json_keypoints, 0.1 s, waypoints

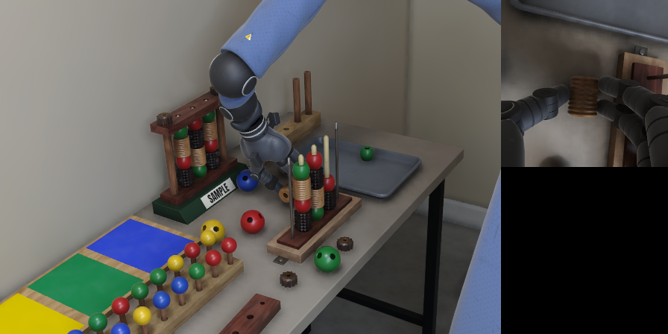R 704 -110 47, -9 -43 -90, -96 -20 19, 32, tips 0 -29 176, 15 25 178, -15 26 178. Base. Camera -248 945 840, 63 -62 -46, -73 -69 -7
{"arm": {"points": [715.1, -59.1, 155.4, 729.0, -104.9, 42.3, 679.1, -115.4, 52.4], "thumb": [0.0, -28.9, 176.2], "index": [15.2, 25.2, 178.0], "middle": [-15.2, 25.9, 177.8]}, "base": [0.0, 0.0, 0.000]}

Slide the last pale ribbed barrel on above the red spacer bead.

{"arm": {"points": [725.0, -89.3, 173.6, 729.3, -113.8, 54.8, 693.8, -121.9, 60.9], "thumb": [0.0, -23.1, 174.7], "index": [15.2, 21.7, 176.7], "middle": [-15.2, 22.5, 176.4]}, "base": [-0.5, 0.7, 0.001]}
